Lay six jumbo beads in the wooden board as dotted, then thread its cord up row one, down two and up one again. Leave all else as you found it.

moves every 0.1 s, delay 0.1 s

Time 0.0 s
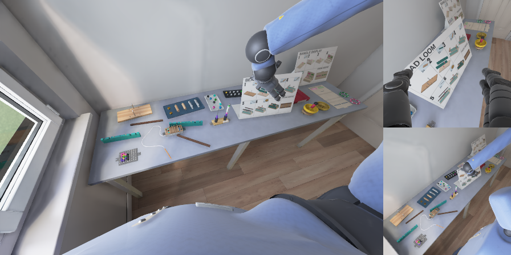C553 R604605397552566554562514423153t500408677i515590678m485590678e628468327

R499498499
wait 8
Rt500501500i500499500m500499500
R499497499t500509500i500491500m500491500
R499496499t500512500i500488500m500488500
Rt500511499i500489499m500489499
Rt500508499i500490499m500490499
Rt500507500i500489500m500489500
Rt500506500i500488500m500488500
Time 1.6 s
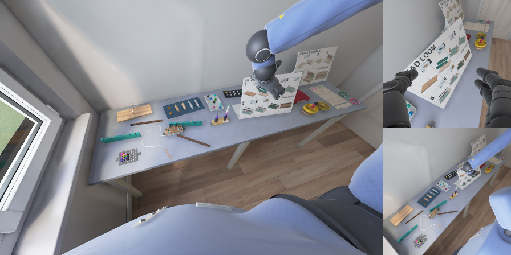C553 R604604397552566554562514423131t500422676i515575678m485575678e628467327

Rt500506500i500488500m500488500
Rt500507500i500488500m500488500
R499497498t500508500i500488500m500488500
R498496497t500508500i500488500m500488500
Rt500509500i500488498m500488498
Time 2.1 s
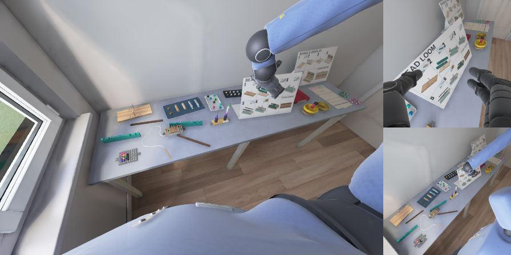C553 R604604397552566554562514423103t500433677i515557678m485557678e628467327

Rt500509500i500488493m500488493
Rt500510500i500488488m500488488
Rt500510500i500487485m500487485
Rt500510499i500489489m500489489
R499496499t500512491i500490494m500490494
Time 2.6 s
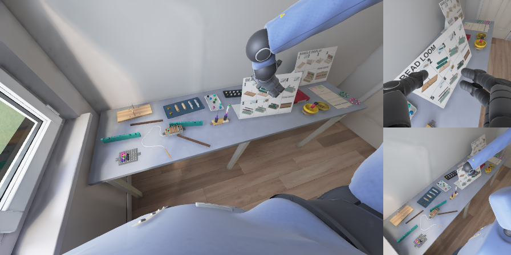C553 R604604397552566554562514423068t500447677i515537666m485537666e628467327

R499491499t500512486i500491498m500491498e503496501
R499485499t500511484i500494499m500494499e503489502
R499479499t500510490i500494500m500494500e503483502
R499475499t500508495i500496500m500496500e504481499
R499470499t500507499e505478496
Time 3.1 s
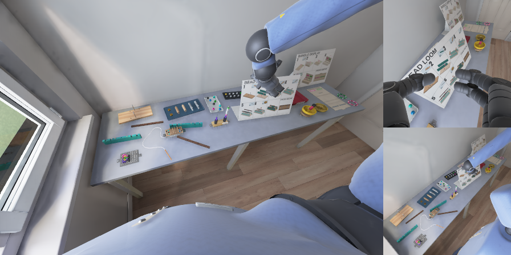C553 R604604397552566554562514423037t500465660i515525660m485525660e627467327

R499472499t500506500e504479497
R499476499t500506500e503481500
R499478499t500503499i500499499m500499499e503482501
R499477499t500504499i500497499m500497499e503482501
R499477498t500505498i500495498m500495498e504482501
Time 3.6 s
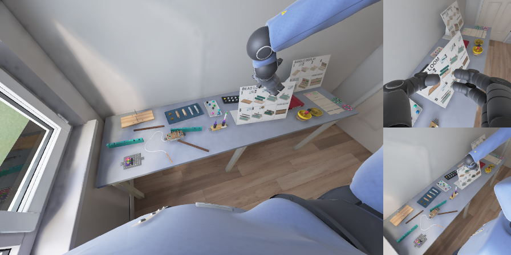C553 R604602397552566554562514423025t500475659i515522660m485522660e628466326

R499475498t500500501i500501500m500501500e504481500
R499476499t500500501e503481500
R498477499i500503501m500503501e503482501
R498478499e503483501
R499478499e504483501
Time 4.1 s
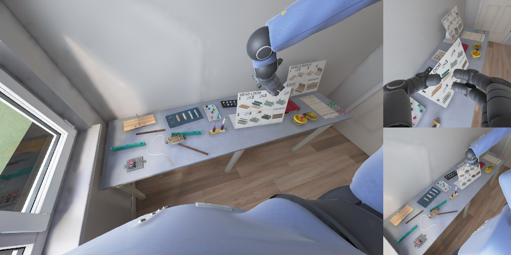C553 R604602397552566554562514423023t500477659i515521659m485521659e628466326

R499476499e504482500
R499477499e504482500
R499481498e503484503
R499487498e502489505
R499493499
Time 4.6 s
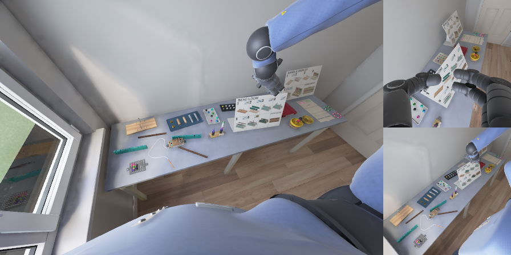C553 R604603397552566554562514423023t500477659i515522660m485522660e628466326

hold
hold
hold
hold
B500500501
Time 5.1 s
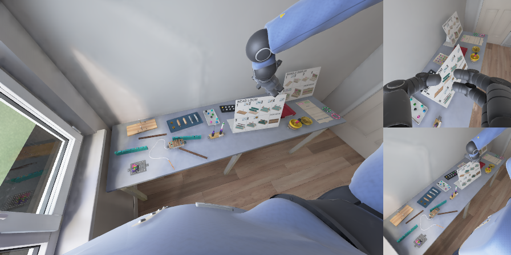C553 R604604397552566554562514423023t500477659i515522660m485522660e627467326

B500500509
B500500526
B500501543
B500501555
B500501558
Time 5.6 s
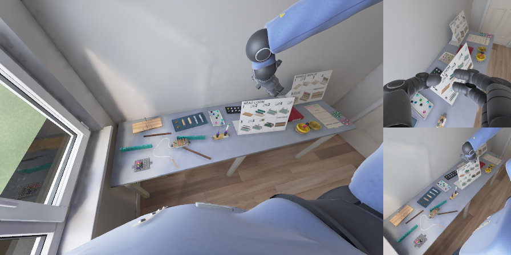C553 R603604397552566554562514423023t500477659i515522660m485522660e627467327

B500501555
B500500542
B500500524
hold
R500499498
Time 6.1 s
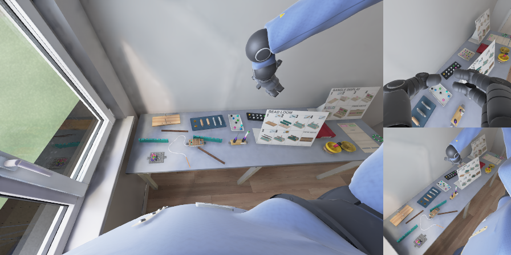C553 R604604397552566554562514423023t500477659i515522660m485522660e628467326

hold
hold
hold
hold
hold
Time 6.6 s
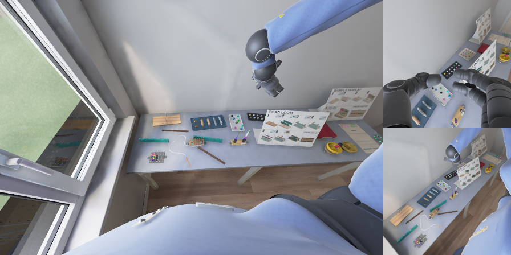C553 R604604397552566554562514423023t500477659i515522660m485522660e627467327

hold
R498499496501501504500
R497501493501502508500
R496503488502503515500e539506472
R494504484503504521500e549506459
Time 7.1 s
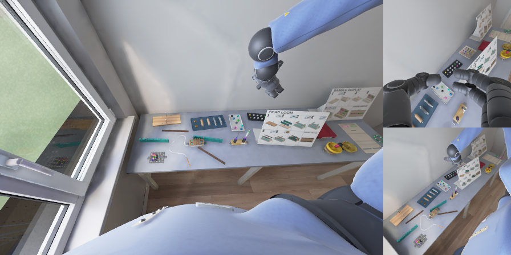C553 R604605396549569554560518422023t500477659i515522660m485522660e632468324

R493505480503505526500e552503447
R492507478503505529500e553503439
R491507477503505530500e554508435
R491507478503506530500e553516435
R491507480503505528500e549521439
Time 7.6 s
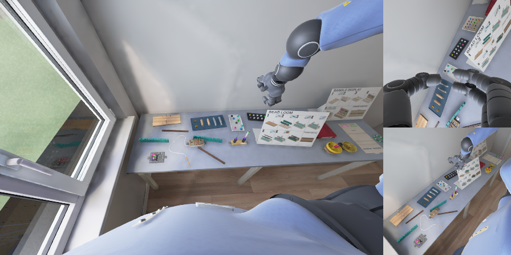C553 R599609387520581555538546420023t500477659i515522660m485522660e654467298

R492506483503504524500e542523447
R493505484502503522500e541531451
R493506485502503520500
R494506487502503518500
R494507488502503517500
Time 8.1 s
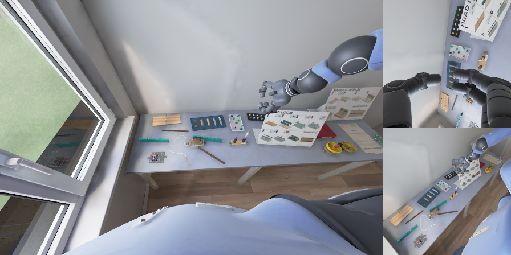C553 R595613378490580559508560420023t500477659i515522660m485522660e675479273

R493507488501503516500
R490509487501504517500e525544466
R487511486501505518500e518536471
R486514485501505519500e513529475
R481522486499505520500
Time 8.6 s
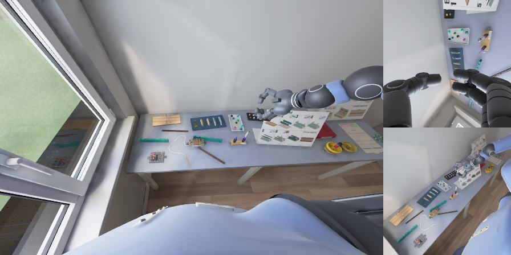C553 R590618372470572562482560422023t500477659i515522660m485522660e690504255

R475531487497505520500
R475531492496504513500
R479525497495502504500
R481521500495501499500
R482520502495501497500
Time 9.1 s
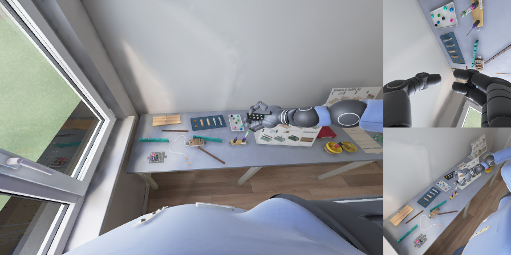C553 R579632367457566562462549421023t500477659i515522660m485522660e696528255

R485517502495500496500
R487514503495500496500e499569509
R488513503495500495500
R487513504495500494500
R488513504495500494500
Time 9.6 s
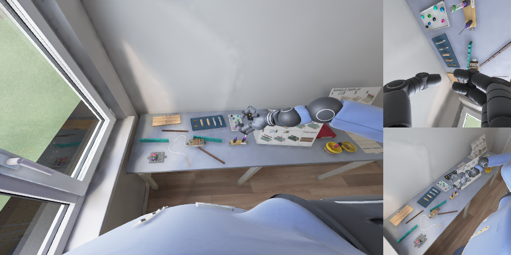C553 R572642369460573556464544418023t500477659i515522660m485522660e696566261

R486515504495500494500
R484519505494500493500
R482521505493499492500
R482521506493499492500
R483519505494500492500
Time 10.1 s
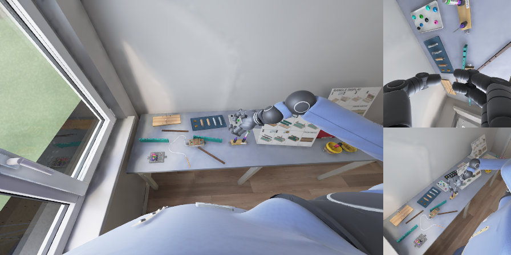C553 R564652371467582548470539413023t500477659i515522660m485522660e685597277

R486516504494500493500
R487515503495500494500
R487515503495500494500e478512531
R486515503495500494500e482499534
R486515504495500494500e487485536
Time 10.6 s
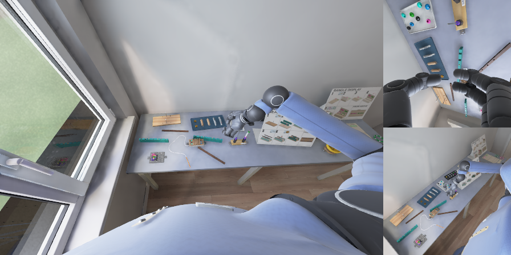C553 R557662373476589539475533409023t500477659i515522660m485522660e671610296

R487515504495500494500e489478536
R486515504495499494500e487478536
R486515504495499495500e486479533
R486515503494500495500e483480534
R484518504494500494500e478480538
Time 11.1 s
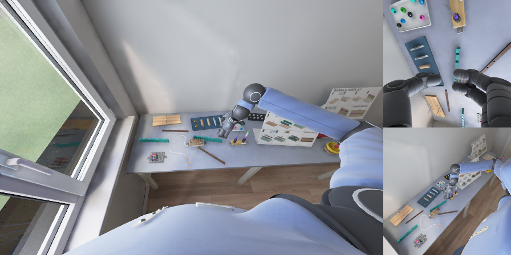C553 R550671376485594531479527406023t500477659i515522660m485522660e663601315

R482520505493499493500e473480541
R482520505493499493500e472480539
R486515504495499494500e476482531
R490510502497500496500e484486521
R495504500498500498500
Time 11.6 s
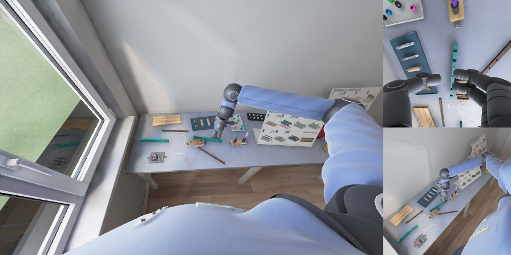C553 R543682378496598520482519403023t500477659i515522660m485522660e650590336

hold
hold
R499498499
hold
hold
hold
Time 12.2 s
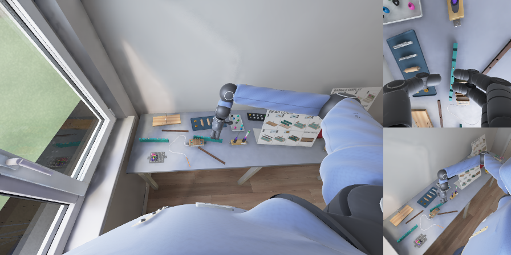C553 R541683378497598518483518403023t500477659i515522660m485522660e647588339

R496503499498500500500e498498502
R493508499496500499500e493495508
R487515499492500499500e483490517
R484521499489500499500e477487522
R485522499490500498500e477486522
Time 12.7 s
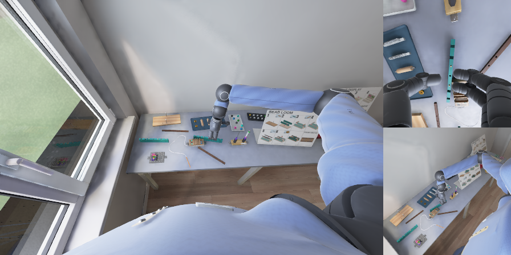C553 R538689378498600510483509402023t500477659i515522660m485522660e643586343

R489521499493500499500e480488517
R494518499496500499500e487489512
R498516499498500500500e492489508
R499517498e494491506
R499516499e495492505
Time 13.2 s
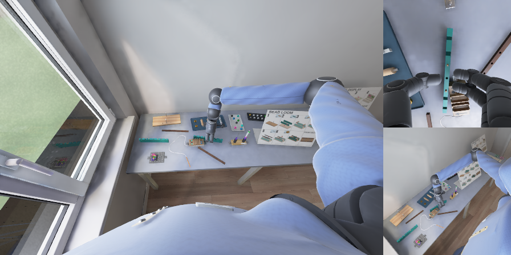C553 R534700377500600500483500401023t500477659i515522660m485522660e633579352

R499513499e496497503
R499510500
R499506499
hold
hold
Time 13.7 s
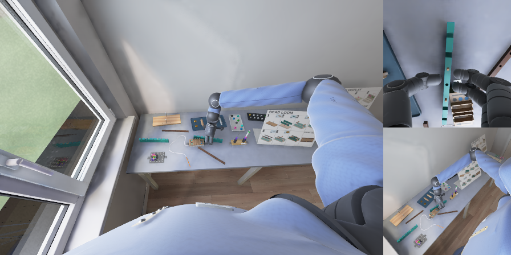C553 R534706377500600500483500401023t500477659i515522660m485522660e631578354

hold
Rt500506500i500495500m500495500
hold
hold
Rt500503500i500495500m500495500
Rt500503500i500495500m500495500
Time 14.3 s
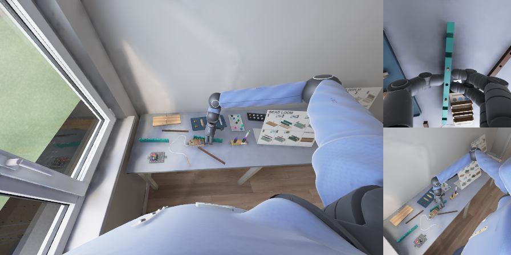C553 R534706377500600500483500401013t500482659i515517660m485517660e631578354

Rt500503500i500495500m500495500
Rt500500499i500500499m500500499
Rt500502498i500499499m500499499
Rt500504497i500497498m500497498
Rt500505497i500496498m500496498
Rt500505497i500495498m500495498
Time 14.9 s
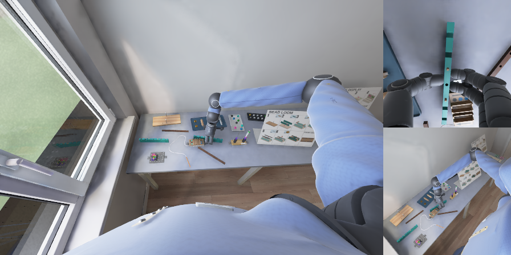C553 R534706377500600500483500401009t500483658i515515660m485515660e631578353

hold
Rt500505498
hold
hold
R502495500
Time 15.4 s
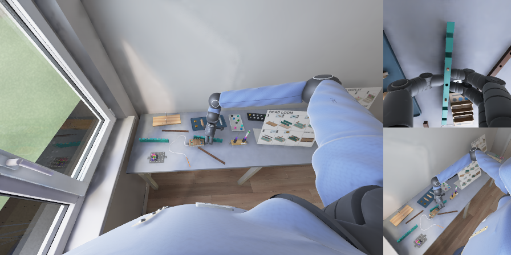C553 R534706377500600500483500401008t500484658i515514660m485514660e631578354

R506492502
R513493506
R519496509
R523498511
R525499511
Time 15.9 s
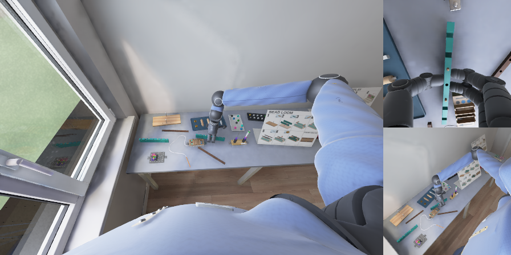C553 R540704380500600500483500401008t500484658i515514660m485514660e635576351

R526499512
R526498512e514494491
R525498512
R524498511
R519499509
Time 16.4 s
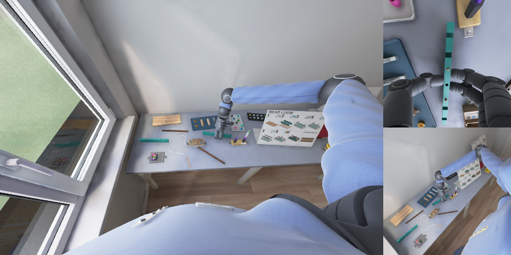C553 R553704387500600500483500401008t500484658i515514660m485514660e643573346

R514500506
R506502503
R501503500
R499502499
hold
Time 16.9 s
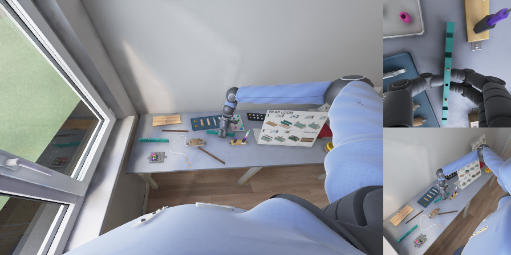C553 R559706390500600500483500401008t500484658i515514660m485514660e646573344

hold
hold
Rt500502499i500498499m500497499
Rt500499500i500499500m500499500
Rt500498500i500502500m500502500
Rt500497500i500503500m500503500
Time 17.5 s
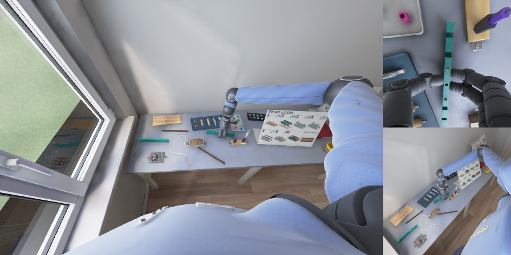C553 R560706390500600500483500401009t500483658i515514660m485514660e646574344

Rt500497500i500504500m500504500
Rt500495500i500506500m500506500
hold
Ri500504500m500504500
hold
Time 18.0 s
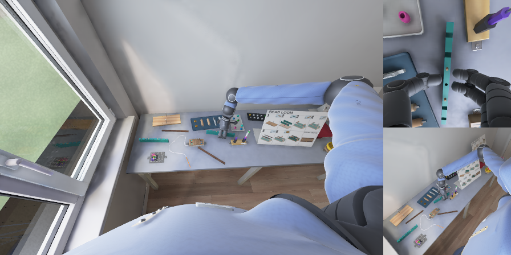C553 R560706390500600500483500401021t500477658i515521660m485521660e646574344

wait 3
R499493499
R499485499
R500476499
R500472500
R501470502500502500500e503484500
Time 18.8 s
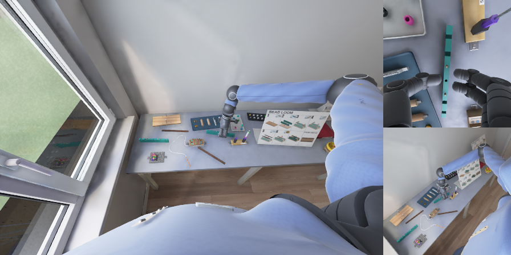C553 R560701390500600500483500401023t500477658i515522660m485522660e647571343

R502468506500504500500
R507467515500511500500
R512467522500519500500
R517474524501525500500
R518483522503529501500
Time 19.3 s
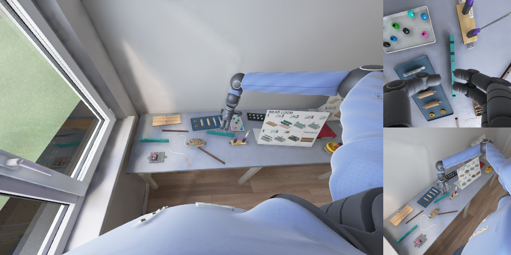C553 R563685396499600501467501406023t500477658i515522660m485522660e650563342

R519490519504531501500
R518493517504531501500e509499492
R518494517504531501500
R518494517504531500500
R518495516504531500500
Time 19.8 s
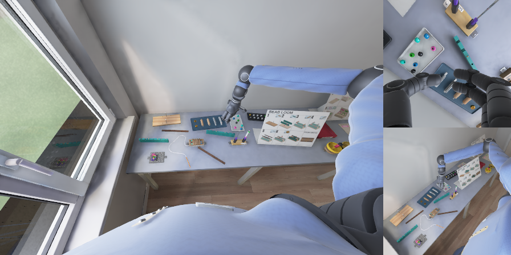C553 R573679407499600507422504438023t500477658i515522660m485522660e655561338

R517494516505530501500
R518495517505531501500
R518495517504531501500e501500499
R518495516504531501500
R518494517504531500500
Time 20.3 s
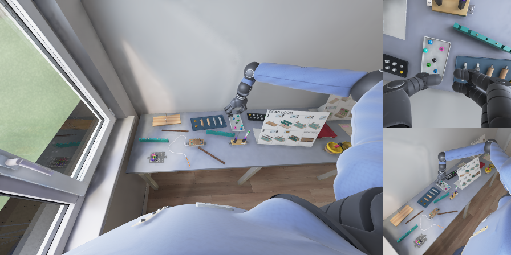C553 R583677417503599513401505491023t500477658i515522660m485522660e657562336

R517495516504531500500e496492505
R517495517504531501500e495489506
R517493516504529501500
R516494514504527500500
R511496511503521500500e494497506
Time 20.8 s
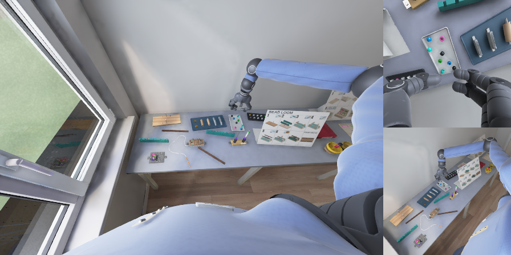C553 R593676426510598515411502546023t500477658i515522660m485522660e655560337

R506497506502513500500e495488506
R503497503
hold
hold
hold
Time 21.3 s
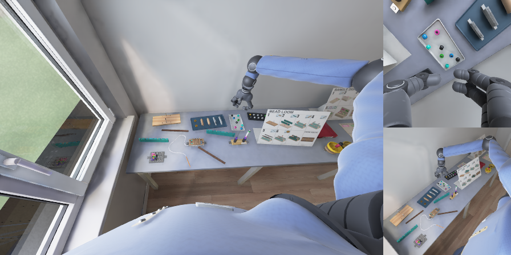C553 R597674430513598516424500565023t500477658i515522660m485522660e654555339

hold
R500503501500501500500t500503500i500499500m500499500
R503508503500502500500t500504499i500498499m500498499
R507518508500503500500t500502500i500499500m500499500
R510527512500505500500t500502499i500498499m500498499
R512534514501506500500t500504499i500497499m500497499
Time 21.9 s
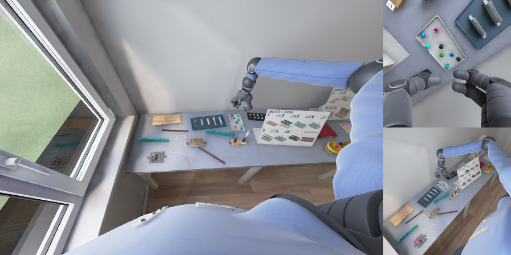C553 R599678432514598515425500566019t500480658i515521660m485521660e652558340

R513536516501506499500t500504498i500496498m500496498
R512533513501505499500t500498501i500501501m500501501e486519509
R507526509501503500500i500501501m500501501e489514507
R504518504
R501512500
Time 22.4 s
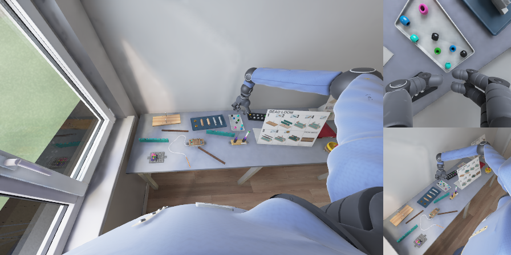C553 R605697439515598514432500573017t500480658i515519659m485519660e646567344

R499505499
R499501499
hold
hold
hold
R500503500
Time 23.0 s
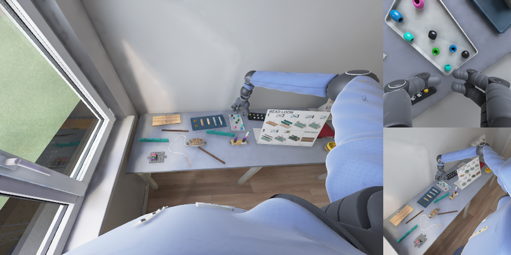C553 R606700440515598514432500573018t500479658i515519660m485520660e646569344

R500508500
R500512500
R499512500
R499512499
R500509499
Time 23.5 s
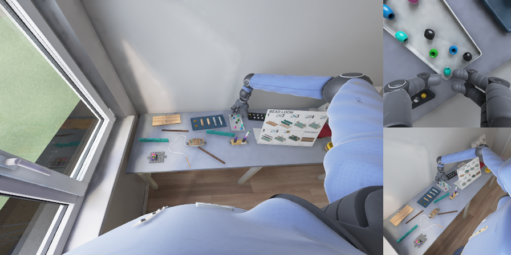C553 R606706440515598514432500573018t500479658i515520660m485520660e644572345

R500504499
hold
hold
hold
hold
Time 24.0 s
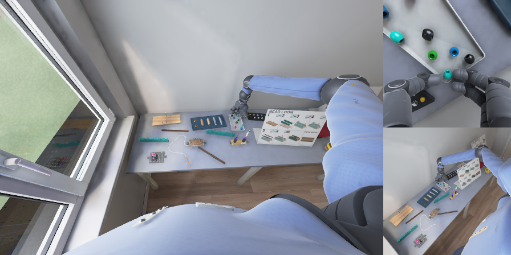C553 R606708440515598514432500573018t500479658i515519660m485520660e644573345

Ri500500501
hold
Rt500505500i500496500m500495500
Ri500495500
Ri500495500
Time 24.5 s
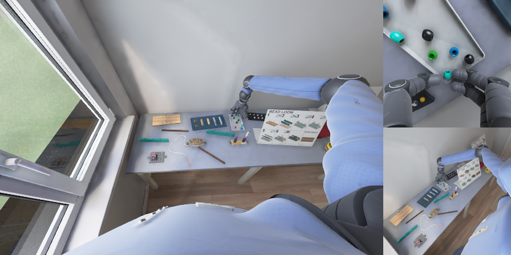C553 R606708440515598514432500573014t500481658i515518660m485518660e644573345

Rt500500501i500499500m500499500
Rt500500499i500499499
Rt500502498i500498498m500498499
Rt500504497i500497498m500497498
hold
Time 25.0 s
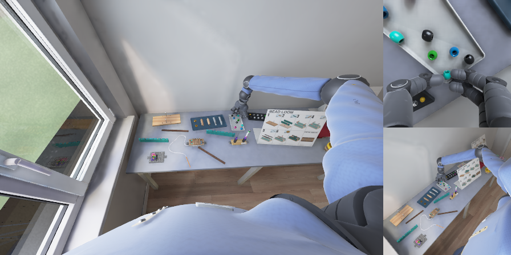C553 R606708440515598514432500573010t500483658i515516659m485514659e644573345

Rt500505498i500496499m500497499
hold
Ri500495498
Ri500494498m500499500
hold
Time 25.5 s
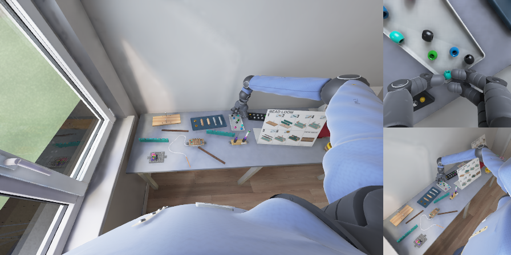C553 R606708440515598514432500573007t500484658i515516660m485511658e644573345

Rt500505498i500493498m500499500
R499497499
R499492499
R499485499
R498476497e503489500
